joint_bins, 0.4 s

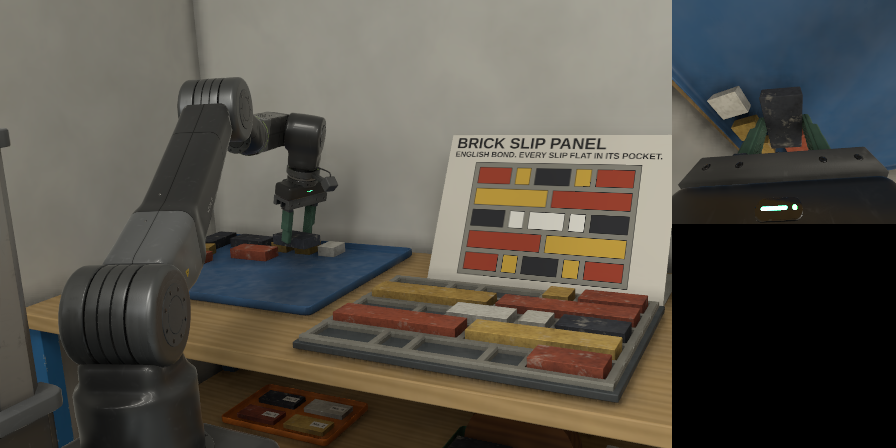R joints -20 68 24 12 79 -57, 791 252 68, 6 24 -97, -97 24 0, 50. Torso joints 429. Base. Camera -540 -657 440, 83 51 -22, 51 -86 -6

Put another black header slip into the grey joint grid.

142 86 198 133 106 98 91 128 128 128 128
